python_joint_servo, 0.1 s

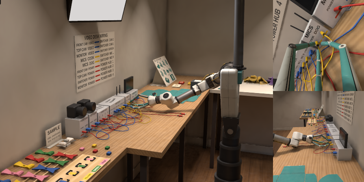R joints 52 63 -80 82 -48 -25 -50, 785 -404 39, 97 1 -24, -24 -1 -97, 26, tips 0 -20 200, 17 8 200, -17 10 199. Torso joints 343. Base. Camera -151 1937 717, 35 -91 -22, -93 -36 0
arm.servo_j([0.901, 1.094, -1.397, 1.430, -0.840, -0.430, -0.876])
arm.gripper.move(0.026)
arm.move_thumb(0.000, -0.020, 0.200)
arm.move_index(0.017, 0.008, 0.200)
arm.move_middle(-0.017, 0.010, 0.199)
torso.move(0.343)
base.move(0.000, 0.000, 0.000)

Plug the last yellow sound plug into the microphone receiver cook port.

arm.servo_j([0.901, 1.096, -1.396, 1.431, -0.840, -0.429, -0.876])
arm.gripper.move(0.016)
arm.move_thumb(0.000, -0.012, 0.199)
arm.move_index(0.005, 0.003, 0.195)
arm.move_middle(-0.006, 0.003, 0.194)
